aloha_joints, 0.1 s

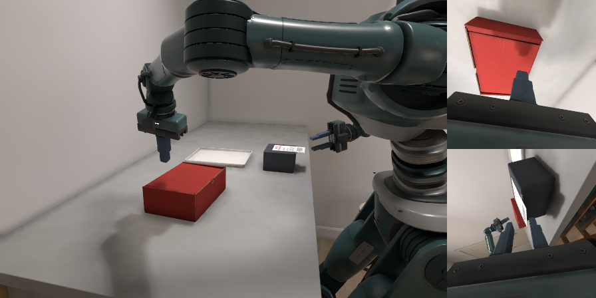R joints 60 119 -144 121 40 58 -93, 167 -364 95, 85 48 -22, -20 -11 -97, 30. L joints 95 28 -104 81 101 -63 -46, 552 83 144, 11 -27 -96, 99 -9 14, 0. Torso joints 421. Base. Camera 223 740 362, 25 -93 -27, -97 -26 0
[1.657, 0.495, -1.813, 1.418, 1.769, -1.104, -0.809, 0.00, 1.054, 2.076, -2.509, 2.105, 0.691, 1.017, -1.621, 0.27, 0.421, 0.000, 0.000, 0.000]

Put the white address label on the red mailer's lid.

[1.659, 0.498, -1.813, 1.424, 1.767, -1.103, -0.805, 0.00, 0.924, 1.890, -2.496, 2.082, 0.895, 1.156, -1.805, 0.27, 0.421, 0.000, 0.000, 0.000]
